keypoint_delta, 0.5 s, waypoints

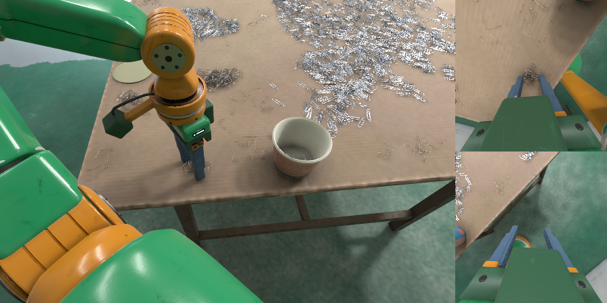R 376 225 101, 19 96 20, 72 0 -69, 57. L -63 365 236, -1 100 0, 59 1 -81, 35. Camera 379, 0 81 59, 100 0 0

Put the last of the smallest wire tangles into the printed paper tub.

R500500500 L503425496522498508543500510
